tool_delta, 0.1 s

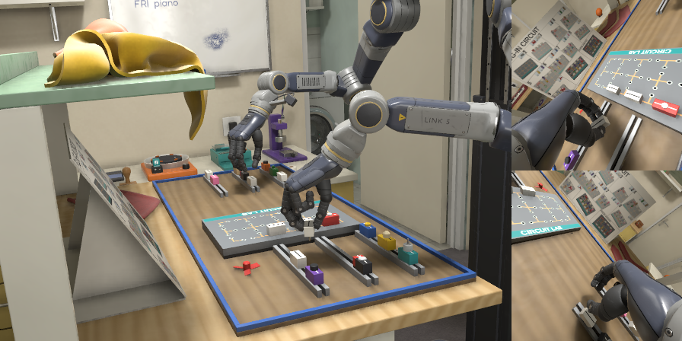R -41 336 1397, -1 100 0, -77 0 -63, 25, tips 15 27 124, 24 67 125, 6 67 125, -10 40 66, -22 39 59. L 79 345 949, 1 100 0, 98 -1 -21, 13, tips 16 -34 124, 23 -62 125, 6 -61 125, -10 -41 58, -21 -40 52. Base. Camera 424, -2 24 97, 100 6 0

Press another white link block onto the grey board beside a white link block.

R447469499501499522501t500500500i500500500m500500500r500500500l500500500 L510462499501500535487t502480493i499510497m499511495r500499498l500499499 B500500500
